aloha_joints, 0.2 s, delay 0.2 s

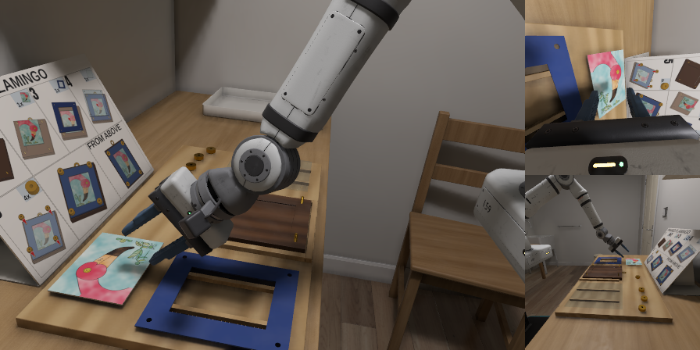R joints -18 49 104 42 -25 -114, 728 149 88, 74 -5 -67, 66 -6 74, 48. Torso joints 542. Camera 543 618 444, 5 -90 -44, -99 -9 8
[-0.310, 0.848, 1.820, 0.731, -0.429, -1.981, 0.44, 0.542]

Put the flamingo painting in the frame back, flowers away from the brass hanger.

[-0.305, 0.887, 1.798, 0.728, -0.445, -1.981, 0.44, 0.542]
